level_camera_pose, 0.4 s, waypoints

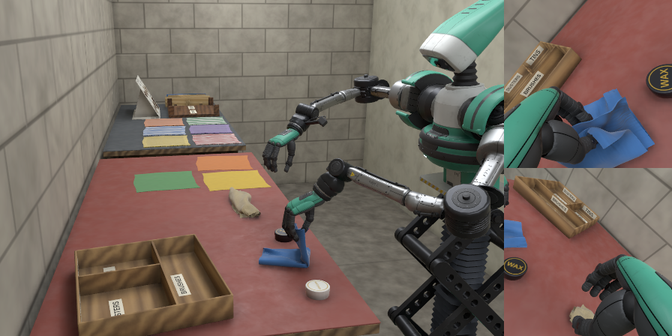R 96 464 1602, -10 98 -17, -81 -18 -56, 36, tips 15 21 124, 21 72 125, 4 72 125, -13 73 121, -28 75 109. L 129 562 1282, -3 100 0, 100 3 -9, 0, tips 15 -42 123, 21 -56 125, 4 -56 125, -13 -51 122, -27 -53 109. Base. Camera 641, 0 28 96, 100 0 0
R524616650490598483419482444036t500500500i500500500m500500500r500500500l500500500 L532640570497600500600503491000t500500500i500500500m500500500r500500500l500500500 B500500500

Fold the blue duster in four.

Rr500499500 L526645571513599498599487491000t501492497i500506498m500502499l500501500
